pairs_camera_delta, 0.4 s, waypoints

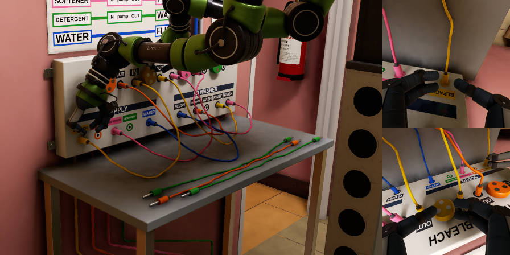R -101 -167 1529, -50 79 36, -67 -9 -73, 27, tips 0 -24 130, 12 20 130, -12 20 130. L -274 14 1394, -16 85 50, -65 29 -70, 24, tips 0 21 130, 12 -20 130, -12 -20 131. Base. Camera 530, 4 -96 -29

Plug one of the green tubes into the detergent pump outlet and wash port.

R: position x=+152 y=-15 z=+38 rotation rx=-4.5 ry=+17.6 rz=+16.7 grip=-3 thumb thumb_x=+0 thumb_y=+3 thumb_z=-1 index index_x=+0 index_y=+0 index_z=+0 middle middle_x=+0 middle_y=-1 middle_z=+0 | L: position x=+64 y=+2 z=-55 rotation rx=+1.0 ry=-22.7 rz=-5.9 grip=+1 thumb thumb_x=+0 thumb_y=+0 thumb_z=+0 index index_x=+0 index_y=-1 index_z=+0 middle middle_x=+0 middle_y=+1 middle_z=+0 | base forward=+0 left=+0 turn_left=+0.0
